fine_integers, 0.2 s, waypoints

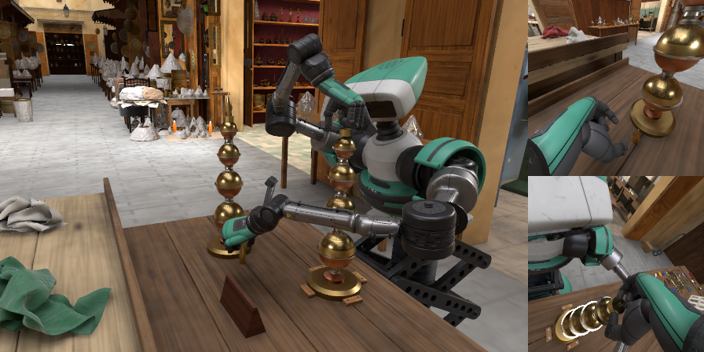R 385 121 404, 0 0 -100, -68 74 0, 13, tips 17 27 107, 17 67 108, 6 43 74, -10 40 66, -21 39 59. L 586 -47 90, -29 -49 -82, -86 50 1, 21, tips 15 -21 125, 15 -72 125, 6 -43 74, -10 -40 66, -21 -39 60. Base. Camera 950 877 578, -41 -87 -29, -91 42 2
38463,12099,40438,11384,-29237,27,1317,1698,2663,10668,1726,6655,10781,634,4306,7373,-981,4029,6593,-2095,3939,5936,58570,-4736,8965,12901,-22416,3964,2124,1524,-2133,12463,1546,-7186,12508,643,-4328,7399,-976,-4019,6612,-2141,-3929,5962,0,0,0

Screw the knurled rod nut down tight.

38451,12086,40403,7809,-30479,18,1177,1746,2794,10515,1775,6369,10627,635,4345,7246,-982,4029,6393,-2082,3941,5791,58542,-4770,8966,12816,-22470,3961,2126,1539,-2120,12464,1526,-7112,12522,661,-4317,7358,-983,-4049,6553,-2105,-3956,5880,41,16,-7
